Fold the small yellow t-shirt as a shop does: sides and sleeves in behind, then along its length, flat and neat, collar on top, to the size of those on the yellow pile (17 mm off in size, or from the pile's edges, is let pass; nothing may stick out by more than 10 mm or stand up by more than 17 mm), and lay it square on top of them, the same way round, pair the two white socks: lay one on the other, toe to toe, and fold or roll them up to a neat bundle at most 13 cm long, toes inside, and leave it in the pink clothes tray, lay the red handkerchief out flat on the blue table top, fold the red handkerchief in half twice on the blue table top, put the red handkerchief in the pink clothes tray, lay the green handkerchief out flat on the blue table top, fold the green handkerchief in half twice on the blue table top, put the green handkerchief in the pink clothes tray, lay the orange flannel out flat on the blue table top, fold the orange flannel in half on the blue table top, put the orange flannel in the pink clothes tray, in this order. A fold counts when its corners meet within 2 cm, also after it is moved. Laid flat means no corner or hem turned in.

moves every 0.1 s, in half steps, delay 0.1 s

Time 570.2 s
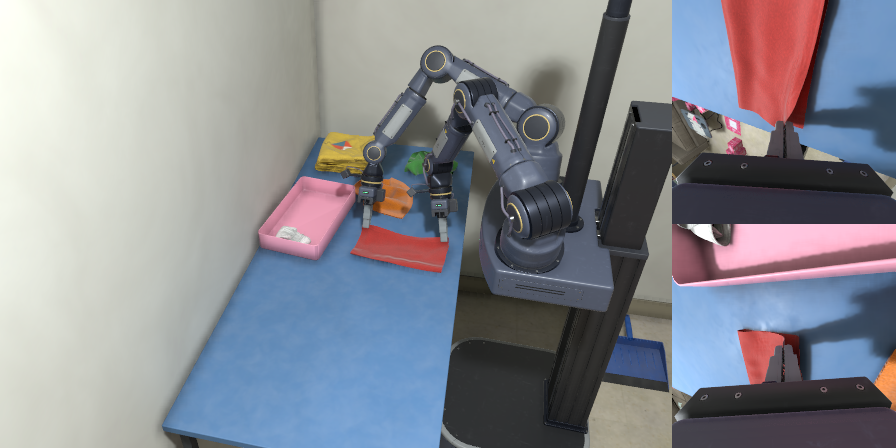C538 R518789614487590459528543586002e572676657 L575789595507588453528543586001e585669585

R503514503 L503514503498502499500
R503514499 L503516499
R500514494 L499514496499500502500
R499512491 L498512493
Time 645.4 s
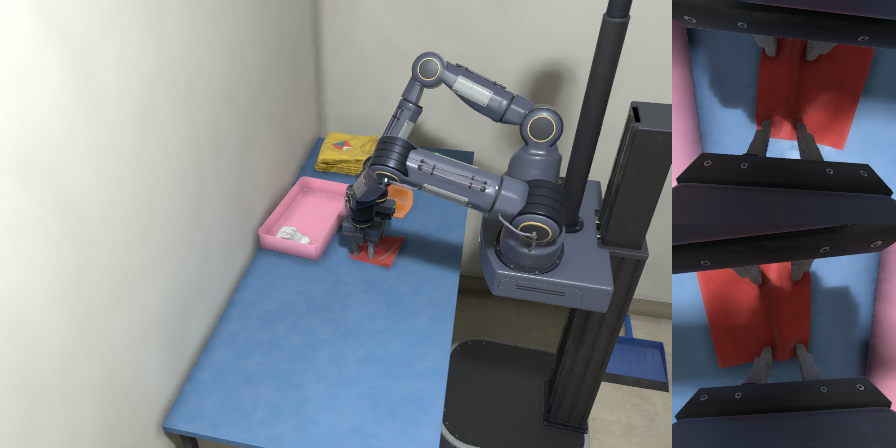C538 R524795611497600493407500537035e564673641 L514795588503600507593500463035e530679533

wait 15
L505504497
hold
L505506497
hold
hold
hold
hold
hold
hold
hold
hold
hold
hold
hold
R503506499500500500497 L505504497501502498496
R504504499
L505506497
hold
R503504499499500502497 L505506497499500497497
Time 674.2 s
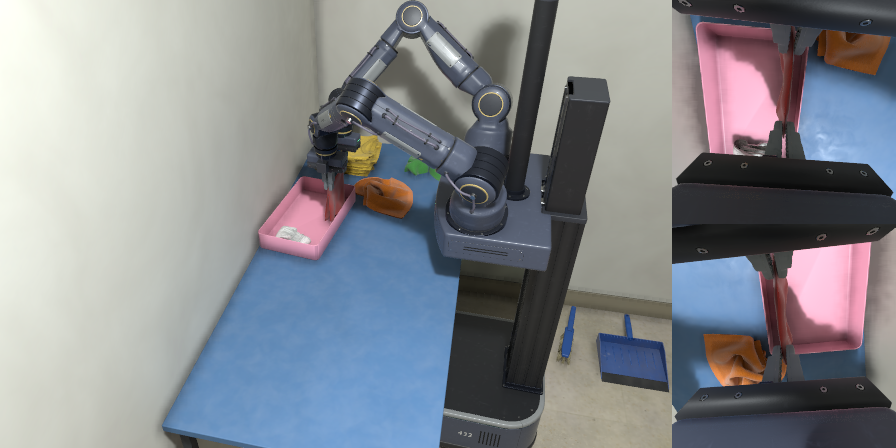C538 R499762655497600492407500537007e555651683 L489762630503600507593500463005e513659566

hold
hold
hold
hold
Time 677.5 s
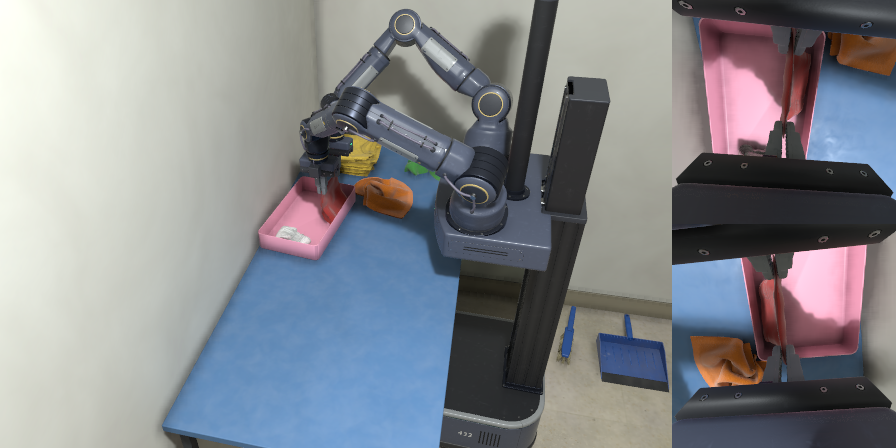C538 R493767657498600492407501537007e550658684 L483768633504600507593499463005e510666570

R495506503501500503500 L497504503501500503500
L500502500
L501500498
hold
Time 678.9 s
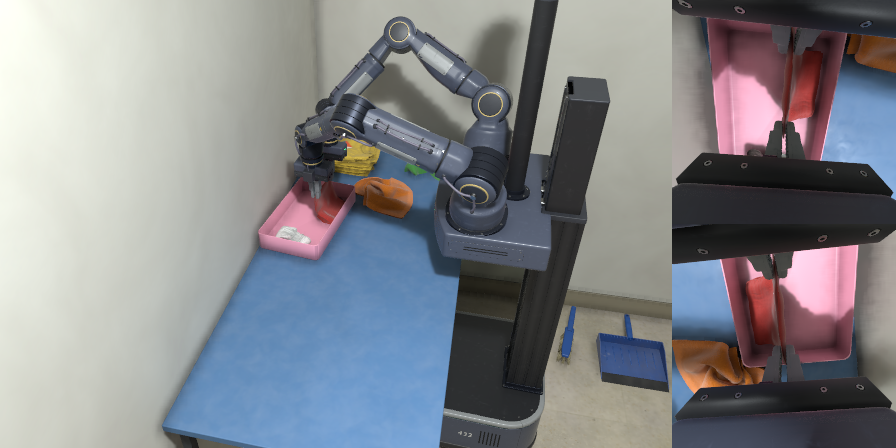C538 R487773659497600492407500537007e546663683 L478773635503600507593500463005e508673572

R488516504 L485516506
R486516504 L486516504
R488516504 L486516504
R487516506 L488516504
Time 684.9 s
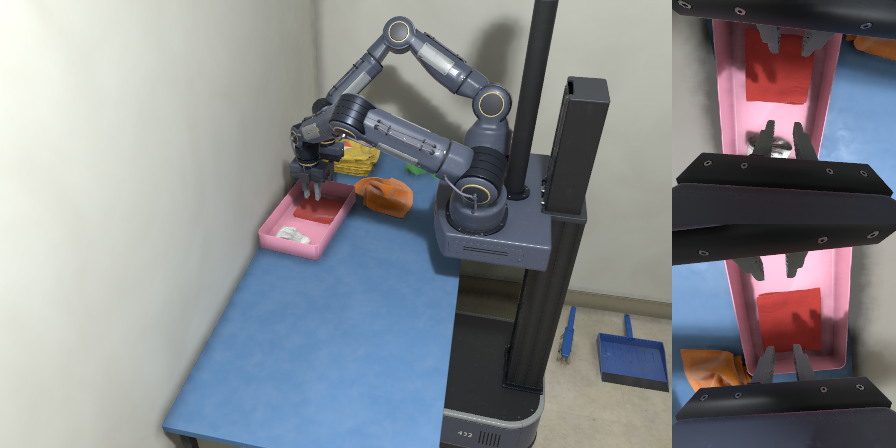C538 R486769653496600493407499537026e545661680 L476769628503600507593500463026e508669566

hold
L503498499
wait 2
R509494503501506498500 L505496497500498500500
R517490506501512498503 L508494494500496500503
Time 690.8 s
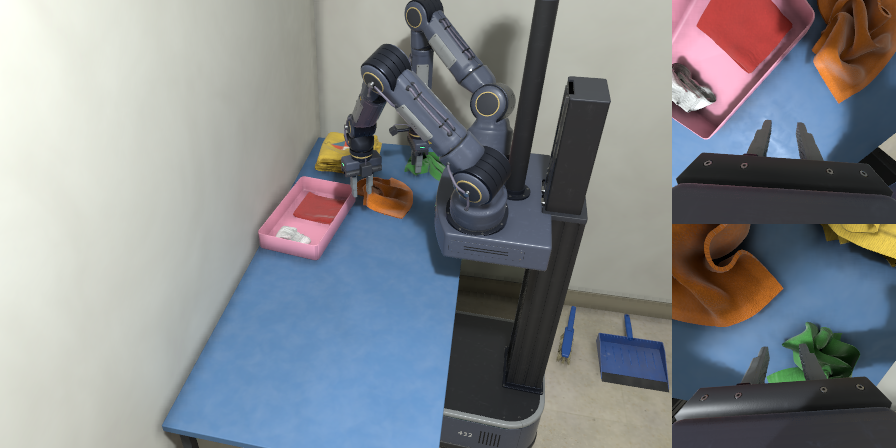C538 R565788696499600502485498599043e563651693 L514761620500600500595500532035e527642571

R503526499
R501524498
R501520498
R501514498
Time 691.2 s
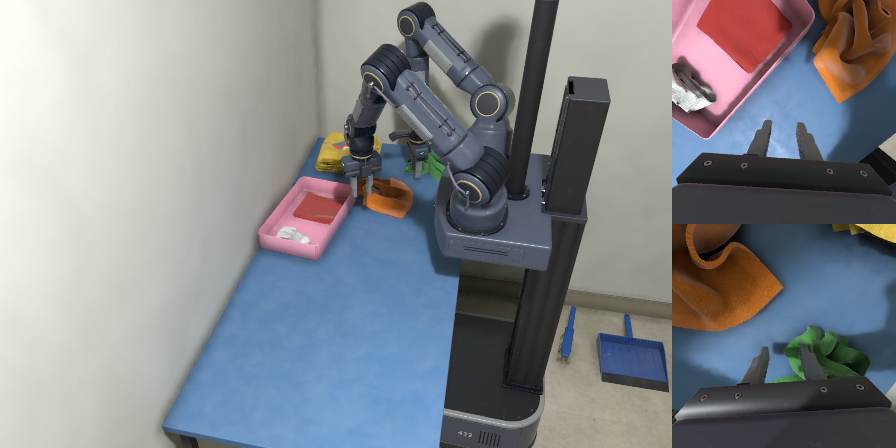C538 R565793696500600502485498599043e558657693 L514761620500600500595500532035e527642571

R501506498
hold
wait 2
R501500498
hold
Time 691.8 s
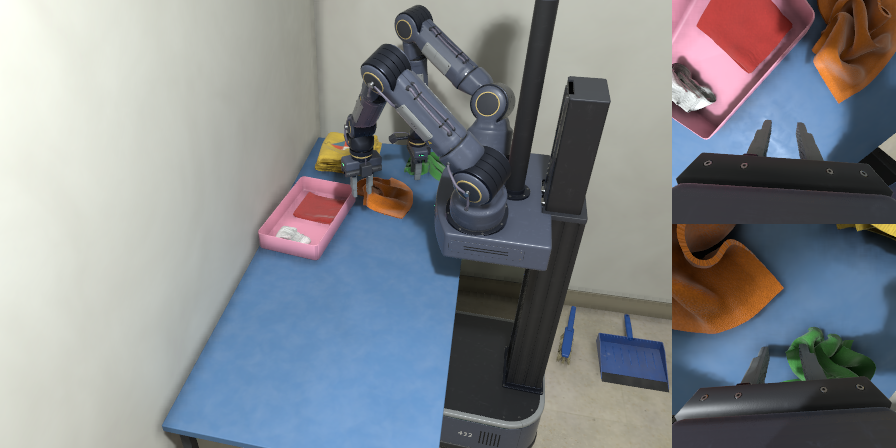C538 R565794696500600502485498599043e557658693 L514761620500600500595500532035e527642571

R503500499
R503500499
R503502499
hold
R501500498
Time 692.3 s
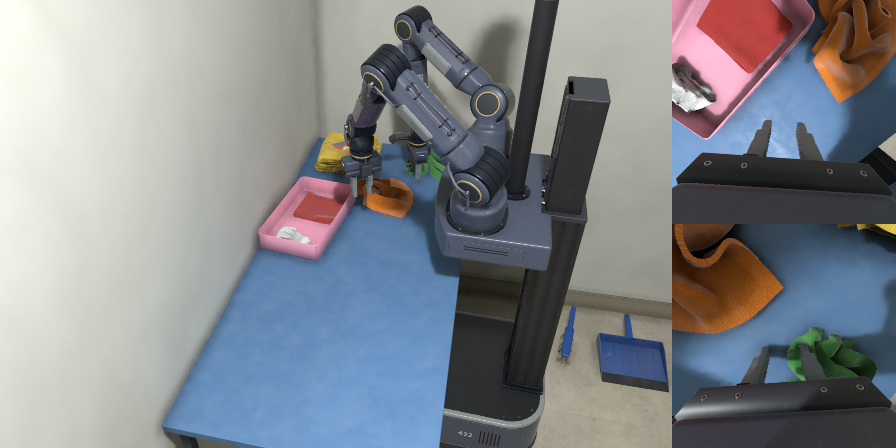C538 R565795696500600502485498599043e557658693 L514761620500600500595500532035e527642571

hold
R501500498
R501502498
hold
hold
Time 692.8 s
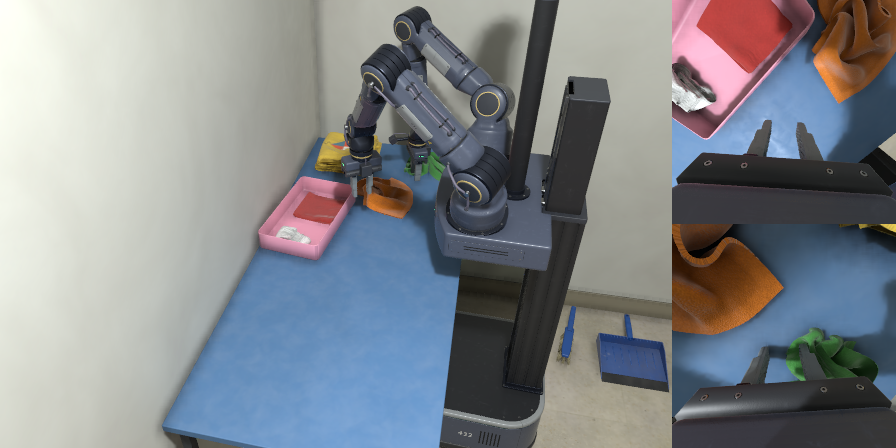C538 R565795696500600502485498599043e556659693 L514761620500600500595500532035e527642571

hold
R503500499500500500496
R502500501
R501500503500500500492
R499500502502500501500
R499498502502500501495
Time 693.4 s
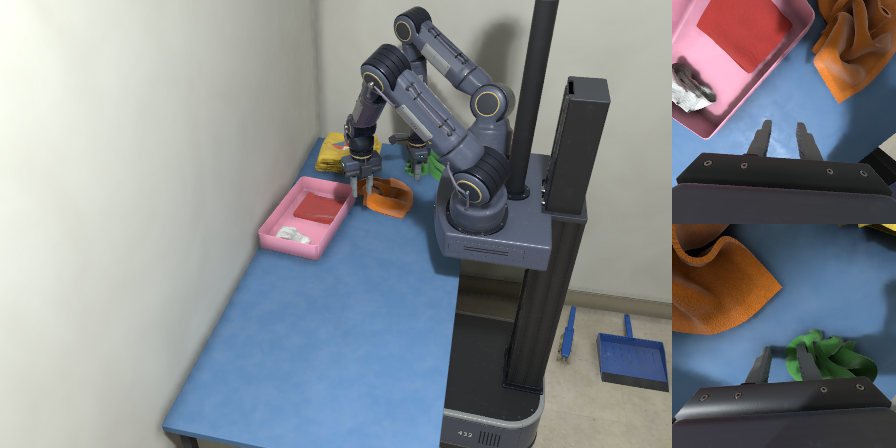C538 R565796697499600503485497599035e556659693 L514761620500600500595500532035e527642571

R501498503
R501500503502500501496
R501502503
R499500502502500501496
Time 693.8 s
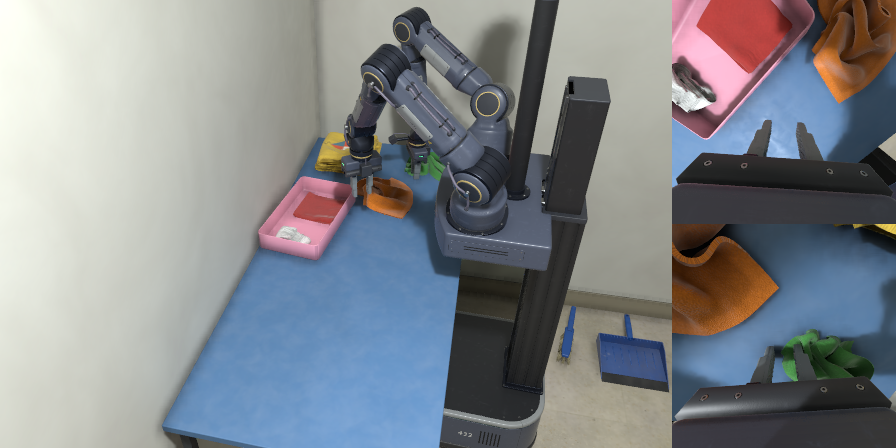C538 R565796698499600504485496599027e555659692 L514761620500600500595500532035e527642571

R499500502
R500502500500500500497
R501502503
R501502503502500501496
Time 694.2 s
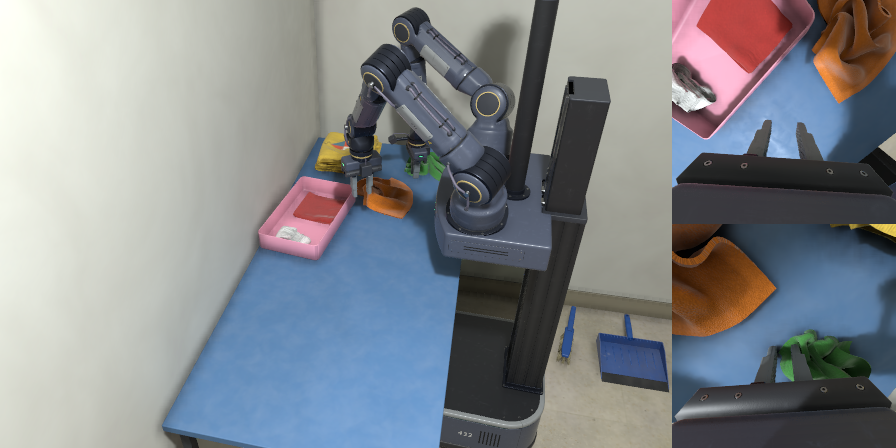C538 R564796698499600504485496599020e555659693 L514761620500600500595500532035e527642571

R501502503
R502502501500500500497
R501502503500500500500
R501502503502500501494
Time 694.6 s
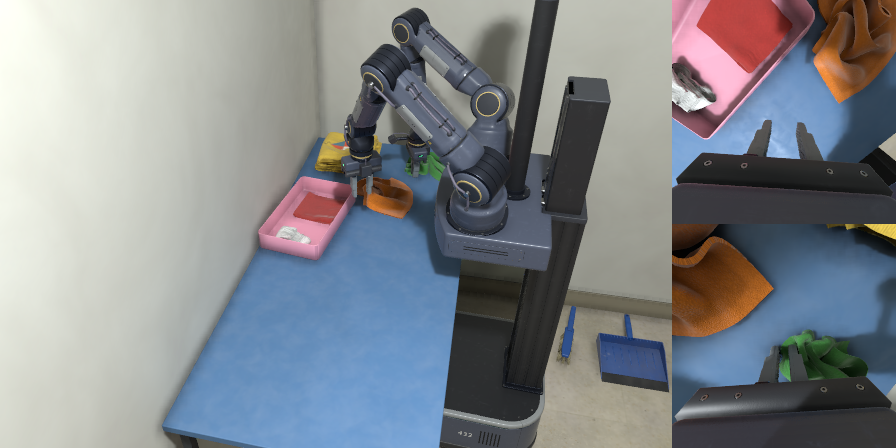C538 R564796699499600505485495599013e555659692 L514761620500600500595500532035e527642571

R501502504502500501494
R502502501500500500495
hold
hold
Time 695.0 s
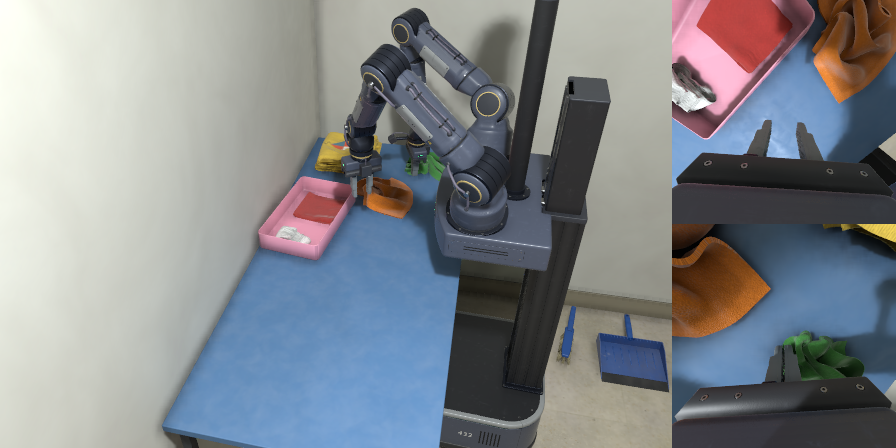C538 R564796700499600506485494599002e555660692 L514761620500600500595500532035e527642571

hold
R500494500 L503500499500494500500
R497486501 L504500499500488500503
R497476501 L507498498500482500500
R495468503 L509498499500476500505
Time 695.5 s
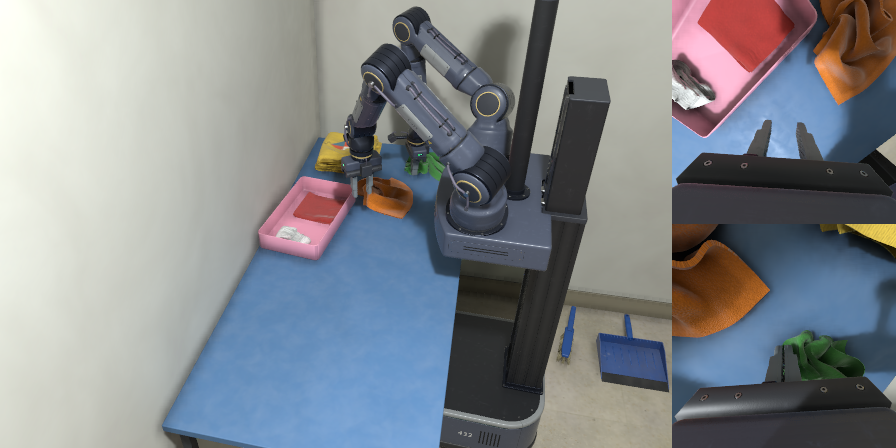C538 R564794700499600506485494599002e557657692 L515761620500600500593500537035e528642572

R491464503 L511498499500470500500
R487464506 L515500501500468500500
R485470506500498500500 L515500501500468500500
R484474509 L516500501500468500500
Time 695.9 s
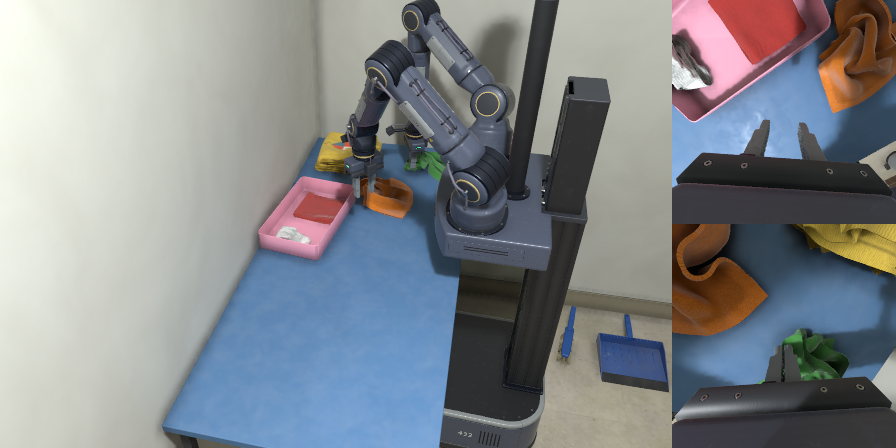C538 R561787702499600506485494599002e565649693 L517761620500600500583500556040e531640574

R482476509500496500500 L518502504500468500500
R480478510500496500500 L518502504500468500500
R477480513500496500500 L520504504500468500500
R474480514500496500500 L521506505500468500500
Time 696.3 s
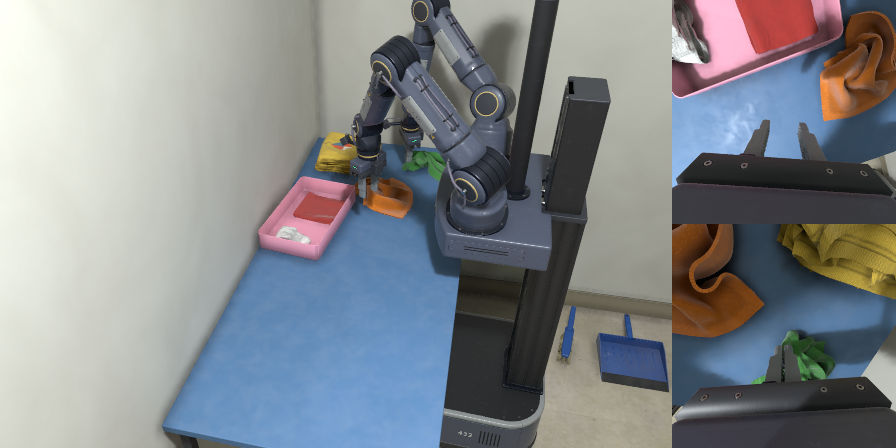C538 R556782704499600506482494598002e571646695 L521762622500600500565500576040e535639578

R474482514500496500500 L525506506500468500500
R474484514500496500500 L525506508502468501503
R471486518 L525508508502470501500
R471490516500496500500 L523508508500474500500e513504519
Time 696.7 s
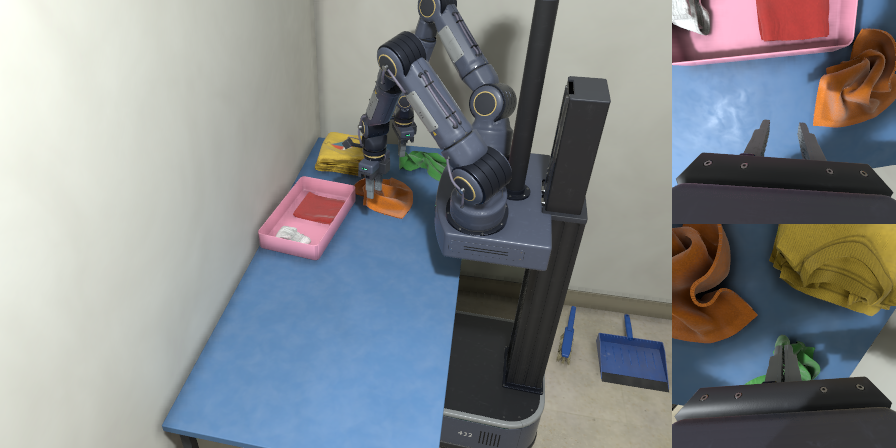C538 R551779708499600505479494598002e575646698 L525763623500600500547500588040e539639583

R477496511 L520506504500478500500e509504516
R485498508 L516504503500484500500e508502513
R492498504499500502500 Le504502508
hold
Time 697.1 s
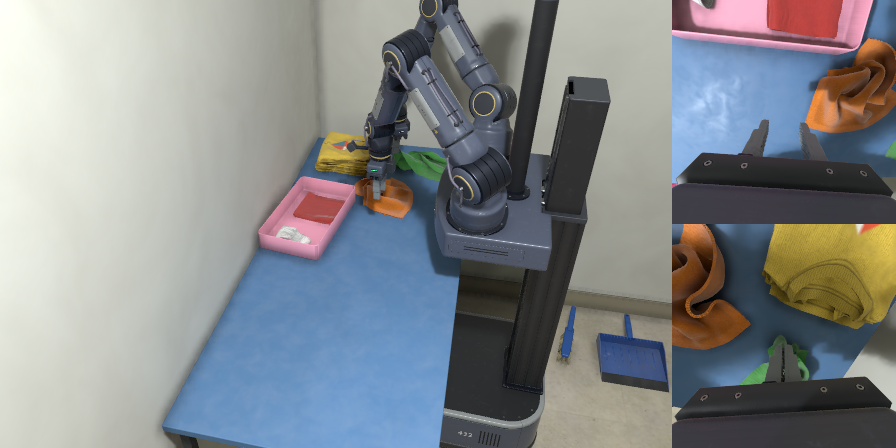C538 R547778711499600505478495597002e576647699 L529765625500600500534500594043e541639586

hold
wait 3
R501498498
R497498497500498500500 B500500498
R494498494 B500500496
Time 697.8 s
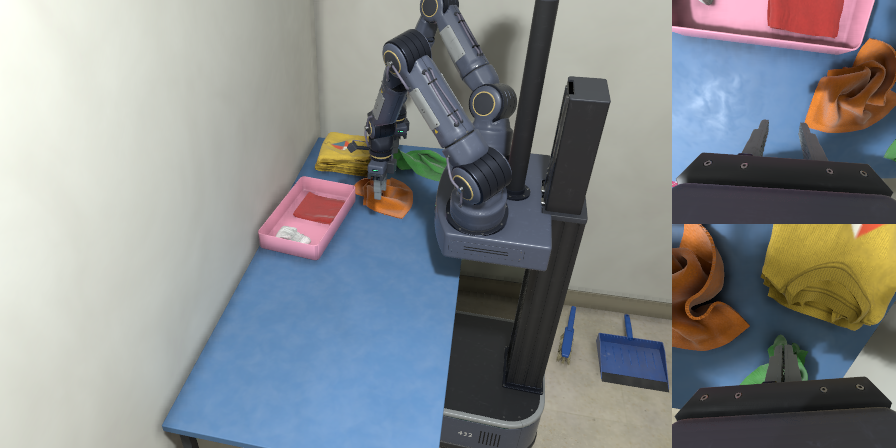C538 R547778711499600505478495597002e576647699 L529765625500600500534500594043e541639586

R492498493500498500500 B500501494
R490498492500496500500 B501501492
R489498490 B501501491
R485498489500496500500 L501500498 B501501489
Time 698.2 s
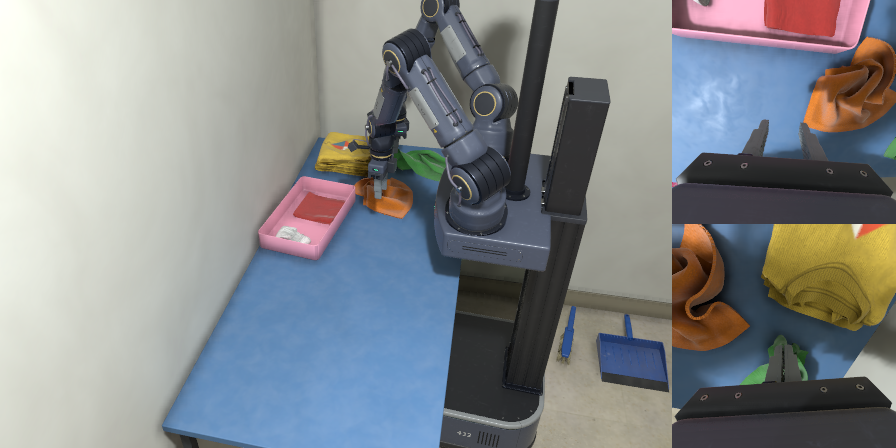C538 R546778711499600505477495597002e577647699 L529765626500600500536500593043e540639587

R481498487500494500500 B500501487
R479498487500494500500 B500501485
R477498486500494500500 B501502484
R474498483500492500500 B501502482
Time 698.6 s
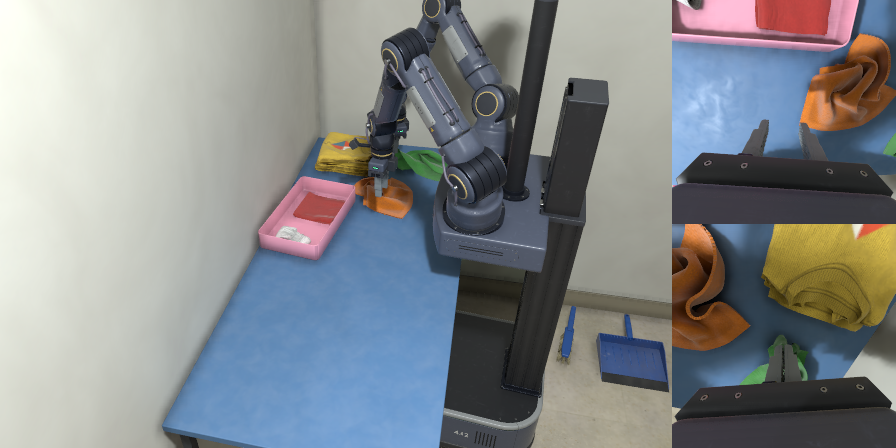C538 R547778711499600505478495597002e579648699 L530765629500600500540500592043e540639590

R470498482500492500500 B501502481
R470498482500492500500 B501502480
R468498481500492500500 B501502478
R467498480502490501500 B501502477
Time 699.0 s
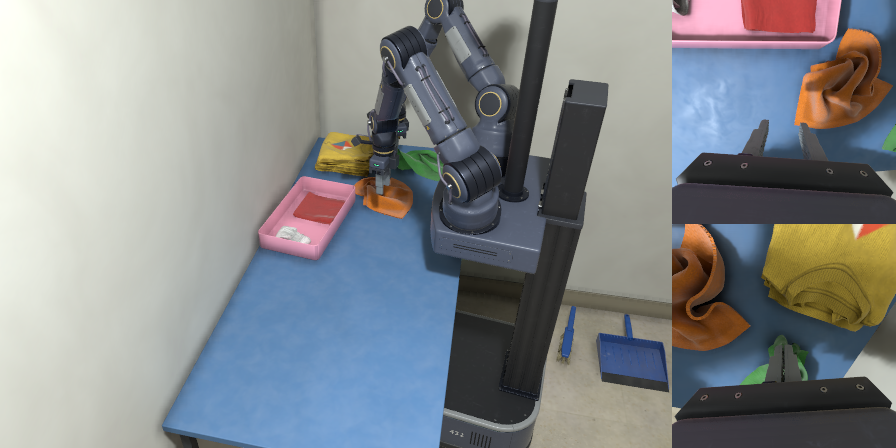C538 R546778710499600504477495597002e581649699 L532765633500600500545500589043e539639593

R467498480502490501500 B501502477
R467498478500490500500 B501503477
R465498478500490500500 B501503476
R463498477500490500500 B502503475
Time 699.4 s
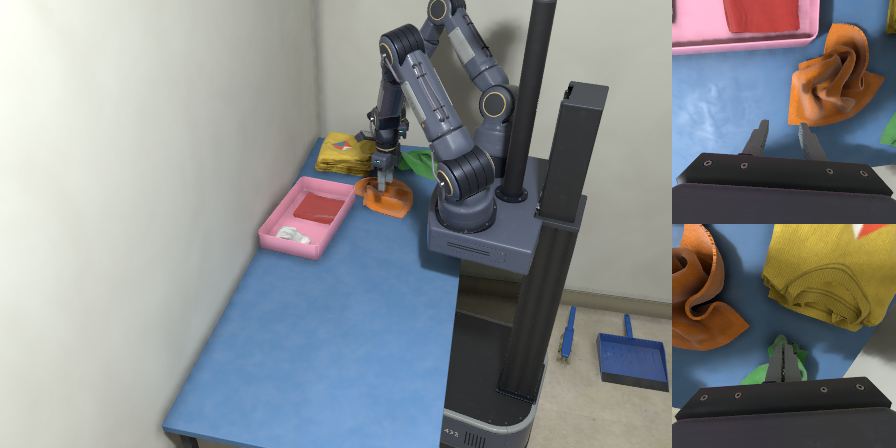C538 R546778710499600505477495597002e583650698 L534765638500600500551500586043e539639598

R465498478500490500500 B502502475
R465498480500490500500 B501502475
R465498480499490502500 B501502475
R465498478499490502500 B501502476
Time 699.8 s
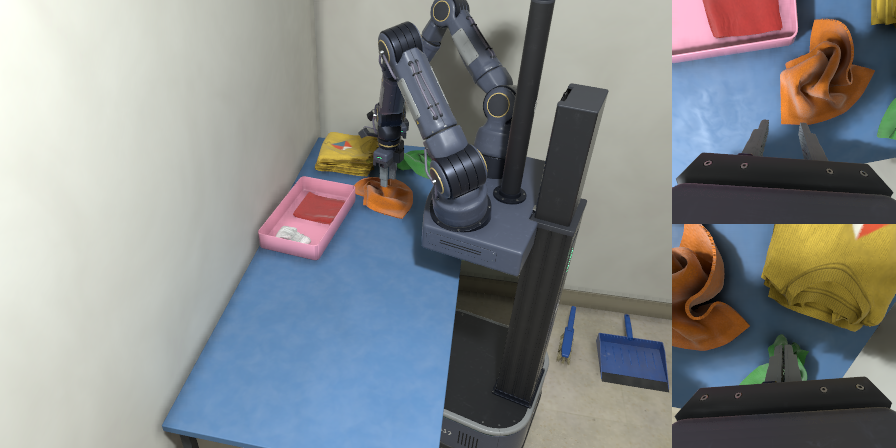C538 R546778711499600505477495597002e586652698 L537765643500600500557500582043e539639602

R465498478500492500500 B501503477
R465498480500492500500 B501503477
R467498478500490500500 B502502477
R470498482500490500500 B502502479
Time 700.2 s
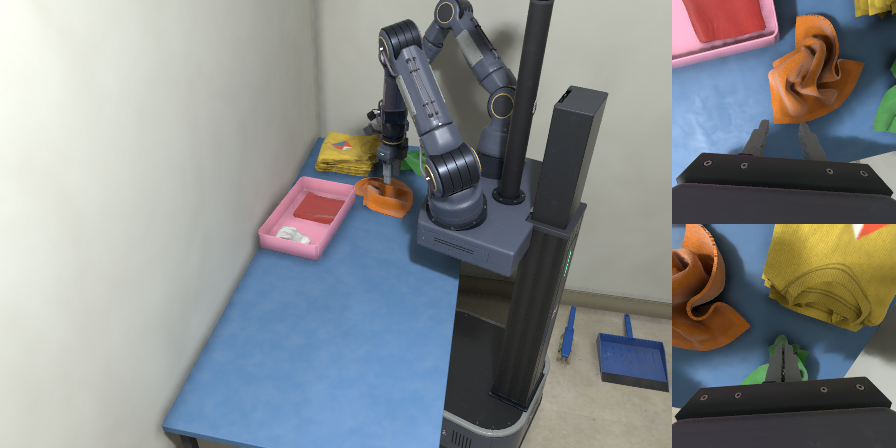C538 R546778710499600505477495597002e588653698 L540765647500600500564500577043e539639607

R470498483500492500500 B501502480
R472498482502494501500 B501502481
R474498483502492501500 B501502482
R477498486500492500500 B501502483
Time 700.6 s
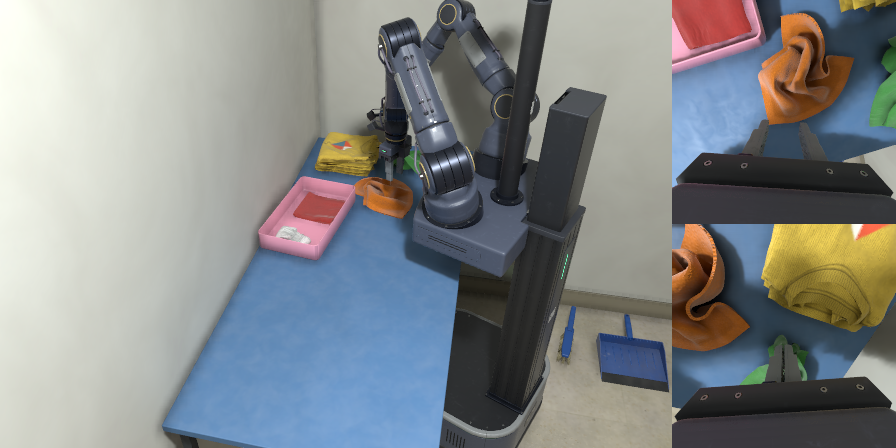C538 R546778710499600505478495597002e589654697 L542765650500600500567500574043e539639610

R479498487500494500500 B500501485
R481498487500496500500 B500501486
R483498488500496500500 B501501489
R486498491500496500500 B501501491
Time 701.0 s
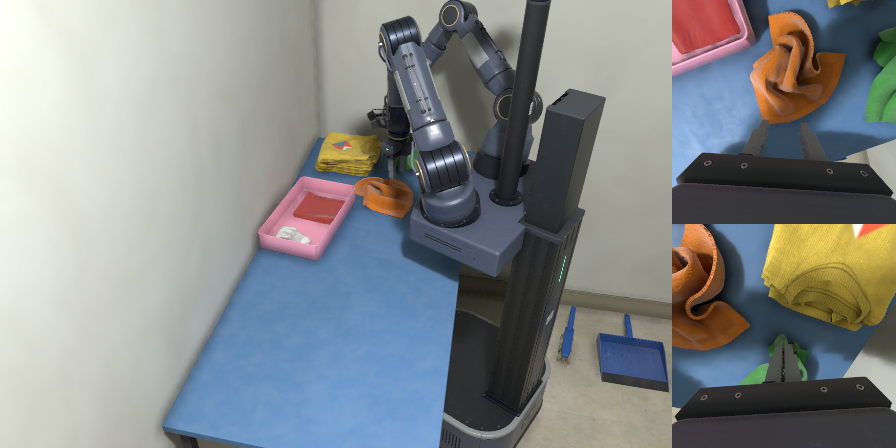C538 R547778711499600505478495597002e591655697 L545765653500600500571500571043e539639613

R488500492 B500501492
R492498493500498500500 B500501494
B500500496
R497498497
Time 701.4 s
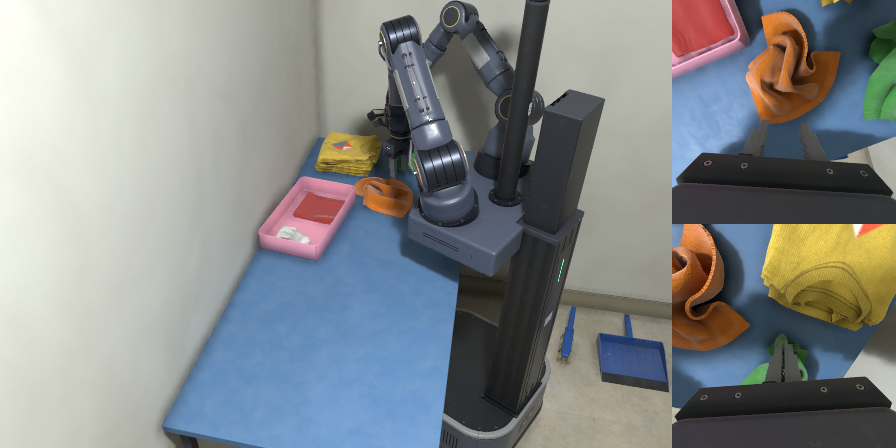C538 R547778710499600505478495597002e592655696 L546765654500600500572500569043e540639614

hold
hold
L509498505500494500500
L519500513500488500500
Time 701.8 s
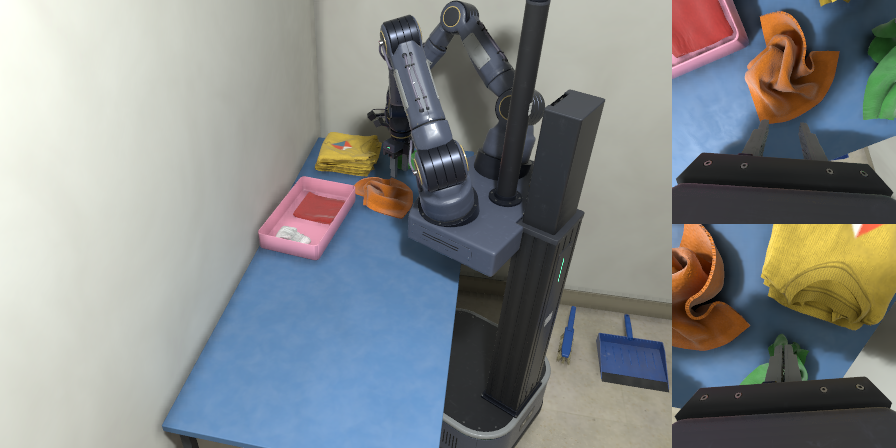C538 R547778710499600505478495597002e592656696 L546765655500600500571500570043e540639614

L532502524500482500500
L540502530500476500500
L547504535500472500500
L551506536502470501500
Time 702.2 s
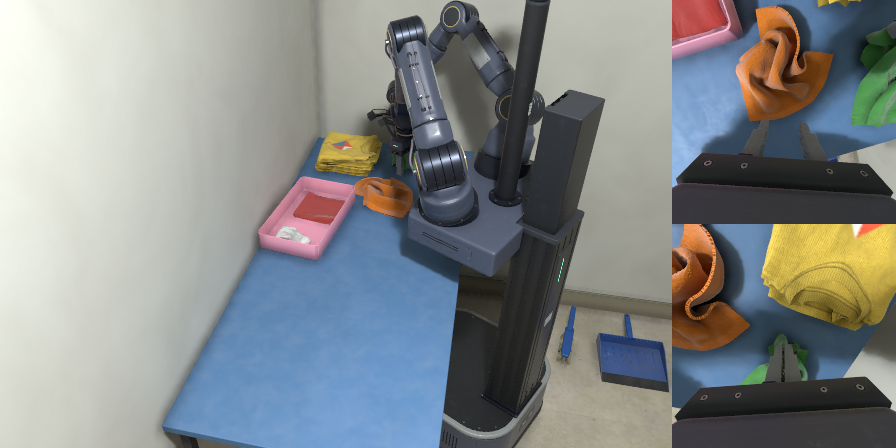C538 R547778711499600505478495597002e592656696 L553765660500600500561500579043e547641619

L550508538502470501500
L549510537500470500500
L547512535500470500500
L547514535502468501500
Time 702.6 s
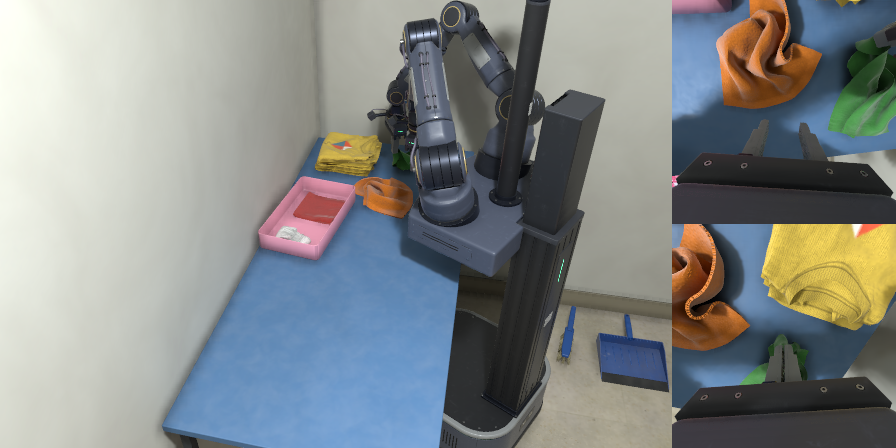C538 R547778711499600505478495597002e592656696 L563768668500600499542501591043e558645624

L548514533502468501500
L545516530503470499500
L544524532503470499500
L544530532503470499500
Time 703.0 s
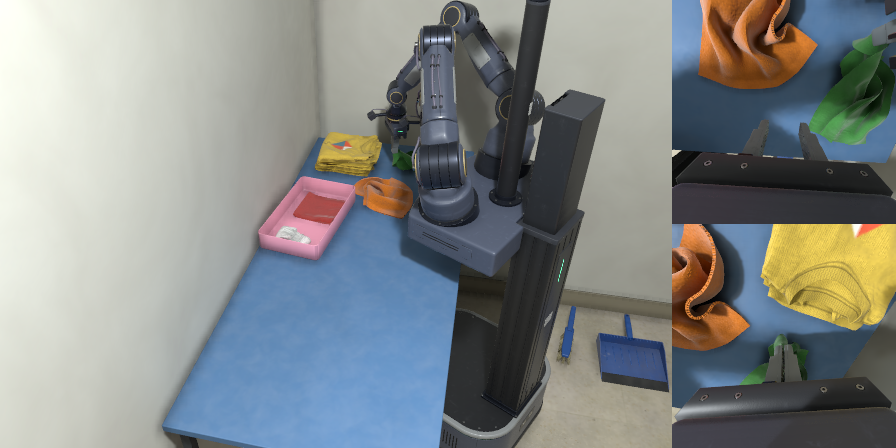C538 R547778711499600505478495597002e592656696 L573771675500600500520500598043e567651629

L545536530502470501500
L541540529502470501500
L540542526503470499500
L535540522503474499500
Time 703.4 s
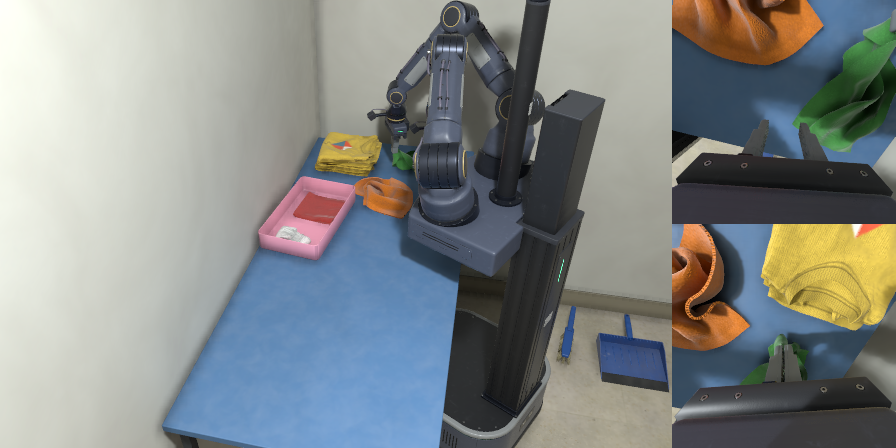C538 R547778711499600505478495597002e592656696 L582779682500600501497499600043e577661633

L528532518502480501500
L519522513502486501500
L509510505
hold
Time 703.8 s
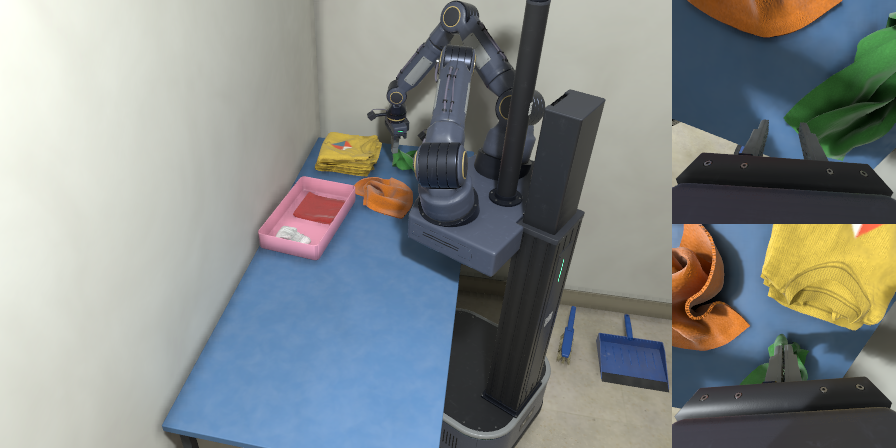C538 R547778711499600505478495597002e592656696 L588786686499600502484498599043e581667635

hold
L501498498
L501500498500498500500
L501504498
L499508497
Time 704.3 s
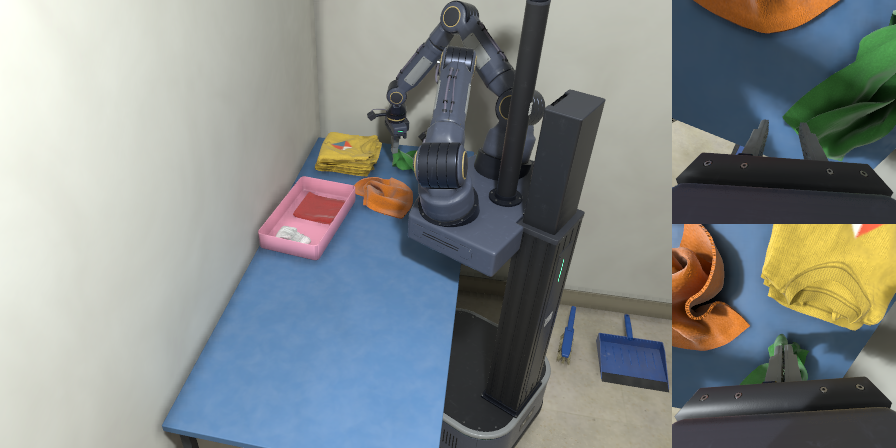C538 R547778711499600505478495597002e592656696 L588786686499600502483498599043e581667635

L499516497500498500500
L498524499
L498526499500498500500
L496524499500496500500
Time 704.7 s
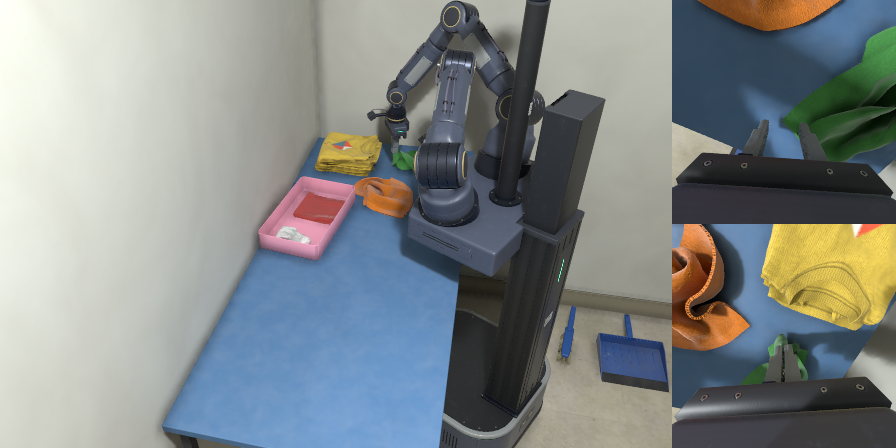C538 R547778711499600505478495597002e592656696 L587790686499600502482498598043e581671637

L497520497
L499512497
L501506498
hold
